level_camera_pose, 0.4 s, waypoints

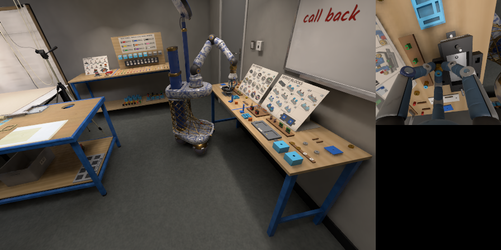R 416 591 1641, 0 100 2, -83 -1 56, 14, tips 0 -15 147, 13 7 147, -12 7 147. Base. Camera 1392, -5 53 85, 100 9 0
R604648660500600502417499556014t500500500i500500500m500500500 B500500500

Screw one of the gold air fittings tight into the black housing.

R604648660500600502416499554025t500494500i506504500m493503500
